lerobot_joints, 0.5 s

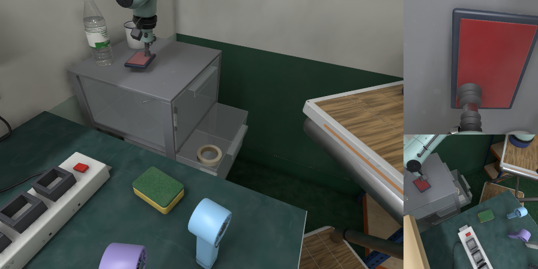R joints -47 75 10 40 -11 61 66, 813 494 912, 6 6 -100, 21 98 7, 0. Camera 39 593 1248, 70 -27 -67, -34 -94 3
{"j1.pos": -47.0, "j2.pos": 75.2, "j3.pos": 9.7, "j4.pos": 40.2, "j5.pos": -11.1, "j6.pos": 60.6, "j7.pos": 66.4, "grip.pos": 0}

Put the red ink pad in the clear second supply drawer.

{"j1.pos": -47.1, "j2.pos": 69.9, "j3.pos": 8.4, "j4.pos": 47.5, "j5.pos": -9.7, "j6.pos": 58.4, "j7.pos": 66.6, "grip.pos": 0}
